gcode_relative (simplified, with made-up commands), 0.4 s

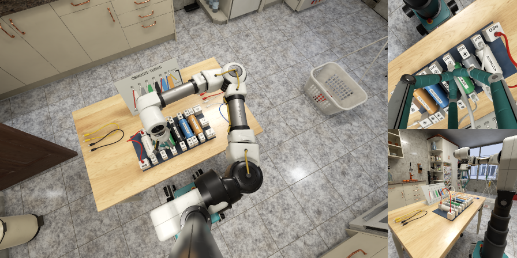R 332 -10 262, 0 0 -100, 89 45 0, 0, tips 0 -3 199, 9 2 200, -5 4 200. Base. Camera 46 -30 1122, 32 -16 -93, -44 -90 0

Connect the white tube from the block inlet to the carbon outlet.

G91 G1 X6.1 Y8.1 Z-57.7 A0.0 B0.0 C0.0 S24.0
